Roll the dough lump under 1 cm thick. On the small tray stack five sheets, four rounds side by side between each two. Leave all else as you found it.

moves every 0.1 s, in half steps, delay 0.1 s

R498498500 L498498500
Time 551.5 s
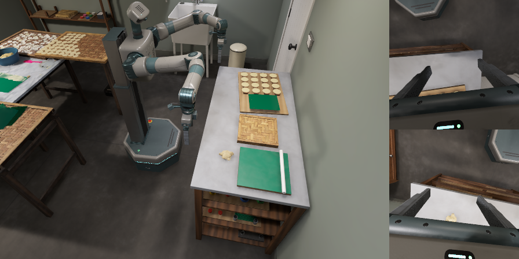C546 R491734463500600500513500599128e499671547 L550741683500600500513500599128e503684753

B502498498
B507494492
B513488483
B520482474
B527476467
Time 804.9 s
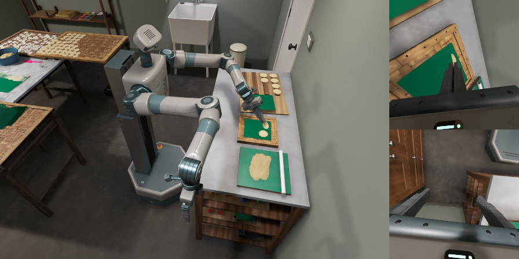C546 R496734361500600500526500597128e515669444 L611766518557574466564433462002e553715625

L487512506500500500512
hold
hold
L498498502
hold
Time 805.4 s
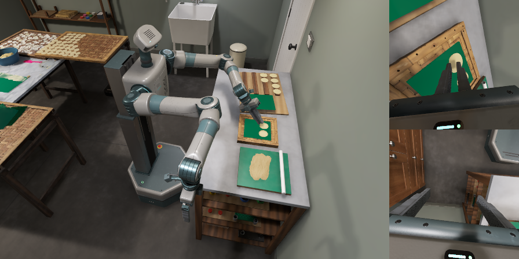C546 R496734361500600500526500597128e515669444 L609768519557574466564433462014e553716626

hold
hold
hold
L499498504
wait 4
L493484505
L488468512
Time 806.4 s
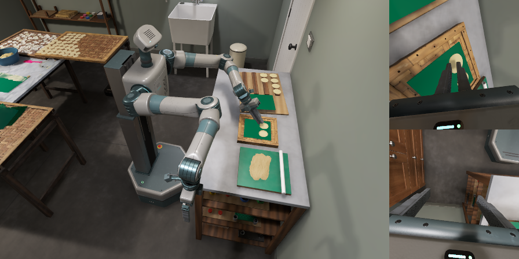C546 R496734361500600500526500597128e515669444 L609768520557575466564433462014e553716626

L485448538500498500500
L488442571502494500500
L501456611502490502500e478464582
L517476640502486502500
L526492657499484504500
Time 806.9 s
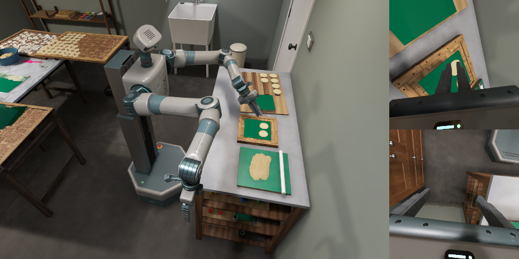C546 R496734361500600500526500597128e515669444 L608759535559575469566434465014e550710639

L530500664499484504500
L529500666501484504500
L529500666502484502500
L530500664502484502500e438484594
L532500664502484502500e437482588
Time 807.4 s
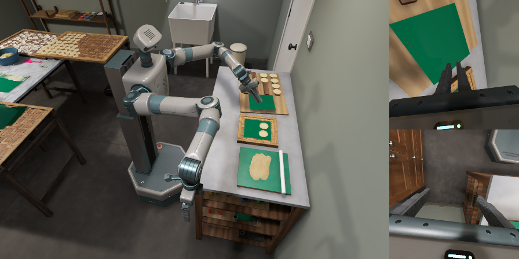C546 R496734361500600500526500597128e515669444 L615760569560576476571436472014e538708662

L532500664501484504500e439484578
L532502664501484504500e440488570
L530502664502484502500e441488564
L529500666502484502500e446486555
L530498664502484502500e449484549
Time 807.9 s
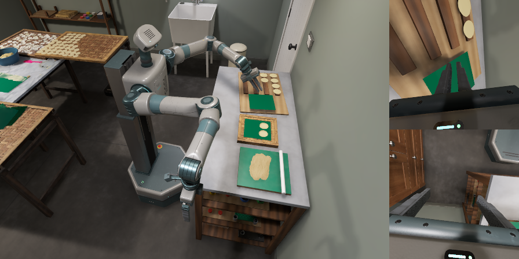C546 R496734361500600500526500597128e515669444 L622760603560578484576438480014e524704678

L530498664502484502500
L530500664502482502500
L530502662502482502503
L529508653502484502500
L529514637502486502500
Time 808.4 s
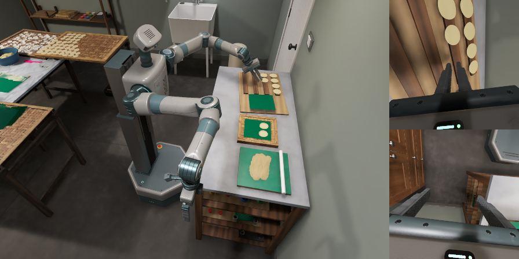C546 R496734361500600500526500597128e515669444 L628761634560579491579439488017e516702685

L525524596
L521530553
L511524520
L505512505
hold
